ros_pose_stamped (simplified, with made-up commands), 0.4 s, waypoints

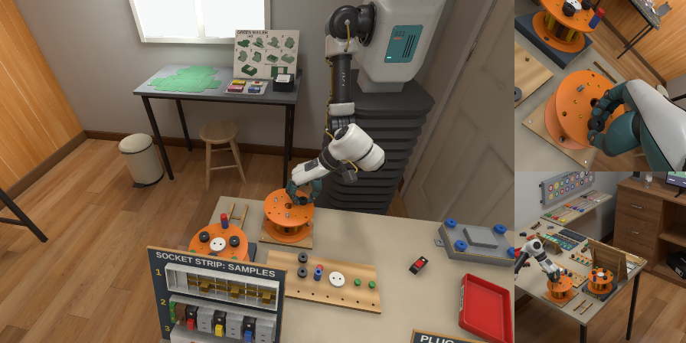R 439 -313 113, 0 0 -100, -2 -100 0, 21, tips 16 29 124, 24 64 125, 6 64 125, -10 43 56, -22 42 51. Base. Camera 978 -398 685, -76 -6 -65, -5 100 -4
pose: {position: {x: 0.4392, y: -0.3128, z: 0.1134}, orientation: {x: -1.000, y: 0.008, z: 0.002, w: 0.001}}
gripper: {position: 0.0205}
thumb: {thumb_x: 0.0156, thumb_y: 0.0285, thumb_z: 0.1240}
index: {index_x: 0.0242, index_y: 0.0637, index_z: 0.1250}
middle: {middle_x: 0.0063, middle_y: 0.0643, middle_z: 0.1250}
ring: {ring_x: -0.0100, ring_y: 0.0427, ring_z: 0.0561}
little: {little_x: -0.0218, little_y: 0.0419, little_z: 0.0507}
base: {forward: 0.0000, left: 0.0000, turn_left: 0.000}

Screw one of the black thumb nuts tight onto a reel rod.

pose: {position: {x: 0.4379, y: -0.3140, z: 0.1141}, orientation: {x: -0.915, y: -0.404, z: 0.003, w: 0.002}}
gripper: {position: 0.0290}
thumb: {thumb_x: 0.0146, thumb_y: 0.0250, thumb_z: 0.1240}
index: {index_x: 0.0242, index_y: 0.0690, index_z: 0.1250}
middle: {middle_x: 0.0063, middle_y: 0.0696, middle_z: 0.1250}
ring: {ring_x: -0.0102, ring_y: 0.0424, ring_z: 0.0558}
little: {little_x: -0.0214, little_y: 0.0419, little_z: 0.0507}
